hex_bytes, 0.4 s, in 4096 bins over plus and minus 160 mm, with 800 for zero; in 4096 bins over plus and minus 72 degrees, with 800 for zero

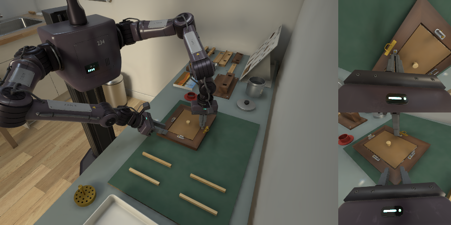R -36 647 666, 78 58 22, 27 0 -96, 30. L 144 645 698, 0 100 0, -100 0 0, 2. Base. Camera 690, -1 64 77, 100 2 0

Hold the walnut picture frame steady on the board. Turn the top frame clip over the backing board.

800800800800800800B958238688007FB7FD4E3FED800800800
